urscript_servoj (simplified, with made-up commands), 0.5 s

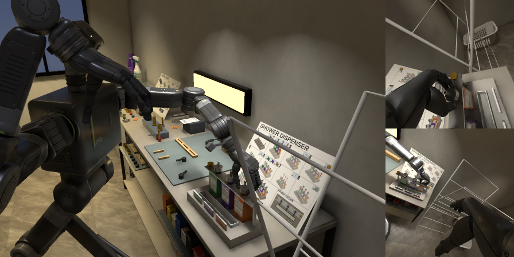R joints 110 67 -40 102 -75 116 -162, 322 -344 548, 0 0 -100, 89 45 0, 96, tips 15 -12 123, 21 106 124, 4 106 125, -13 107 122, -28 104 102. L joints 85 25 -91 87 59 -58 45, 573 29 165, 0 1 -100, -91 42 0, 28, tips 16 -26 124, 24 -69 125, 7 -69 125, -10 -41 59, -21 -40 54. Torso joints 301. Base. Camera 596 -845 736, -21 90 -37, 98 22 -2
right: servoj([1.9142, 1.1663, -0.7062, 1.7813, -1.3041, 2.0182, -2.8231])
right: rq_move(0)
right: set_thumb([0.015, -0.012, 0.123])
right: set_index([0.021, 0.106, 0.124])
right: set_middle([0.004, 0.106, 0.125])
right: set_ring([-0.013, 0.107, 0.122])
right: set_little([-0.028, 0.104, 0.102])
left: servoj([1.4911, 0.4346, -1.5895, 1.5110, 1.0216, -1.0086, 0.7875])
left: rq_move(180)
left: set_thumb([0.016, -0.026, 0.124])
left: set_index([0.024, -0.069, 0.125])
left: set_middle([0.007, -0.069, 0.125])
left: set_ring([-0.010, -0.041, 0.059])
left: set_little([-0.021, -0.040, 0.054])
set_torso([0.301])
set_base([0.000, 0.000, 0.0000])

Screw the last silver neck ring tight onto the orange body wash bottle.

right: servoj([1.9123, 1.1682, -0.7060, 1.7825, -1.3037, 2.0172, -2.8239])
left: servoj([1.4651, 0.4497, -1.5352, 1.3341, 1.5331, -0.8706, -0.1323])
left: set_thumb([0.016, -0.024, 0.124])
left: set_index([0.024, -0.070, 0.125])
left: set_middle([0.007, -0.070, 0.125])
left: set_ring([-0.010, -0.041, 0.058])
left: set_little([-0.022, -0.041, 0.053])
set_base([0.000, 0.000, -0.0002])
